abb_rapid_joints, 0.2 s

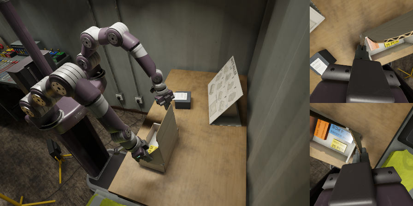R joints 1 56 -6 110 78 9 -113, 531 -158 180, 30 16 -94, 58 -81 5, 6. L joints -2 35 34 80 31 16 -63, 550 137 201, 30 -15 -94, -59 -81 -6, 2. Torso joints 848. Base. Camera 802 -521 928, -34 66 -67, 93 35 -13
T_ROB_R: MoveAbsJ [0.6,56.2,-5.7,109.6,77.5,9.4,-112.8], vmax, fine, tool0;
T_ROB_R: g_MoveTo 6.3;
T_ROB_L: MoveAbsJ [-2.5,34.8,33.9,79.9,31.2,15.5,-63.2], vmax, fine, tool0;
T_ROB_L: g_MoveTo 1.9;
Set_torso [847.5];
Set_base [0.0,0.0,0.0];

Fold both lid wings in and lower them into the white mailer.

T_ROB_R: MoveAbsJ [-0.8,51.1,3.6,106.8,99.1,7.7,-128.2], vmax, fine, tool0;
T_ROB_R: g_MoveTo 0.4;
T_ROB_L: MoveAbsJ [-3.3,33.6,35.5,81.0,34.0,12.9,-60.9], vmax, fine, tool0;
T_ROB_L: g_MoveTo 0.0;
Set_base [0.1,0.2,0.0];
